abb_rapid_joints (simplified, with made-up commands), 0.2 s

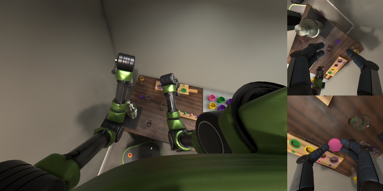R joints 7 1 114 -38 -99 -118, 460 -338 145, -1 1 -100, -16 99 1, 28, tips 0 -24 145, 12 22 146, -12 21 146. L joints -34 27 109 -21 -101 -157, 544 -40 322, 0 0 -100, 100 0 0, 56, tips 0 37 146, 12 -35 146, -12 -35 146. Torso joints 716. Base. Head -15 60. Camera 98 -19 885, 48 -13 -87, -27 -96 0
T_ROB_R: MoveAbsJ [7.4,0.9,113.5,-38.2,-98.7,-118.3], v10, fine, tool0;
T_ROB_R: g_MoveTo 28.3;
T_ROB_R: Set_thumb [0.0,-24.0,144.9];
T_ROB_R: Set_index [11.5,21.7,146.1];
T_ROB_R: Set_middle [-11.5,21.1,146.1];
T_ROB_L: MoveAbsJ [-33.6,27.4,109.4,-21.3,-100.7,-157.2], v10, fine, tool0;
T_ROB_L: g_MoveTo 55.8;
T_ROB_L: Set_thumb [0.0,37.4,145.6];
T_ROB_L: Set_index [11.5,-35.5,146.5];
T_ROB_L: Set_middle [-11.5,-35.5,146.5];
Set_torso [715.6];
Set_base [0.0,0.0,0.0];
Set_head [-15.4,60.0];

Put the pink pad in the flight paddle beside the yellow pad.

T_ROB_R: MoveAbsJ [9.9,8.8,99.8,-37.3,-92.3,-116.4], v300, fine, tool0;
T_ROB_R: g_MoveTo 13.4;
T_ROB_R: Set_thumb [0.0,-16.0,142.2];
T_ROB_R: Set_index [11.5,15.4,144.4];
T_ROB_R: Set_middle [-11.5,15.7,144.5];
T_ROB_L: g_MoveTo 55.9;
T_ROB_L: Set_thumb [0.0,37.4,144.9];
T_ROB_L: Set_index [11.5,-36.4,146.4];
T_ROB_L: Set_middle [-11.5,-36.4,146.4];
Set_base [0.1,0.1,0.0];
